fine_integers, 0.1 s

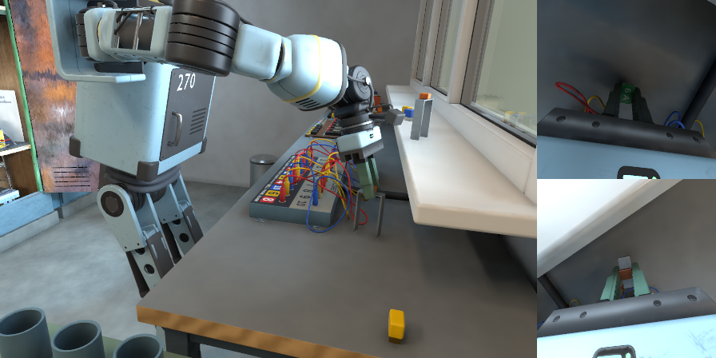R 577 -219 94, 31 -12 -94, -33 -94 1, 20. L 581 138 27, 28 5 -96, 15 -99 0, 19. Base. Camera 559 -946 347, -25 92 -32, 96 26 2
57741,-21894,9367,29851,-5049,5109,1964,58114,13774,2656,-30740,-2365,-4483,1935,0,0,0

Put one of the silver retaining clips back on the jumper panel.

57732,-21884,9238,29852,-5040,5082,964,58114,13773,2556,-30738,-2366,-4487,936,4,1,0
